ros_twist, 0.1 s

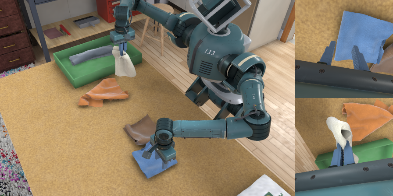R 391 -252 226, 4 0 -100, 100 3 4, 4. L 501 280 61, 0 -4 -100, 0 -100 4, 40. Base. Camera 871 787 999, -37 -62 -69, -86 51 1

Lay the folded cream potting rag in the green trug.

right_twist: {linear: {x: -0.067, y: -0.204, z: 0.000}, angular: {x: 0.03, y: -0.05, z: 0.03}}
right_gripper: {position: 0.003}
left_twist: {linear: {x: 0.000, y: 0.000, z: 0.000}, angular: {x: 0.00, y: 0.00, z: 0.00}}
left_gripper: {position: 0.040}
cmd_vel: {linear: {x: 0.000, y: 0.000}, angular: {z: 0.00}}
